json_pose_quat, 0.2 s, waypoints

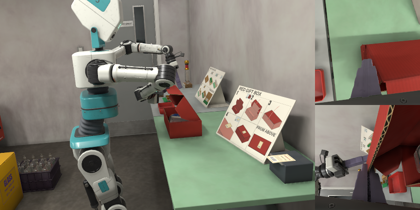R 442 70 252, 71 70 -7, -11 1 -99, 2. L 569 224 225, 23 -23 -95, -11 -97 21, 0. Base. Camera 54 -1516 565, 19 95 -24, 97 -21 -6
{"right": {"position": [0.442, 0.070, 0.252], "rotation": [0.639, -0.661, 0.315, -0.236], "gripper": 0.002}, "left": {"position": [0.569, 0.224, 0.225], "rotation": [0.112, 0.986, -0.041, 0.120], "gripper": 0.000}, "base": [0.000, 0.000, 0.000]}

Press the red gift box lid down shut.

{"right": {"position": [0.447, 0.071, 0.242], "rotation": [0.656, -0.647, 0.255, -0.294], "gripper": 0.000}, "left": {"position": [0.581, 0.190, 0.219], "rotation": [0.131, 0.988, -0.044, 0.069]}}
